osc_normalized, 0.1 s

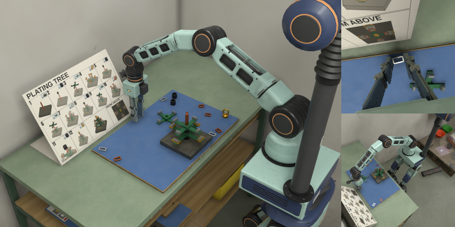R 676 3 34, 0 0 -100, 11 -99 0, 29. Base. Camera -315 1052 1156, 48 -62 -61, -79 -61 0

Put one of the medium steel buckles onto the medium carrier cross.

[-0.016, 0.000, 0.061, 0.000, 0.000, 0.000, 0.67, 0.000, 0.000, 0.000]
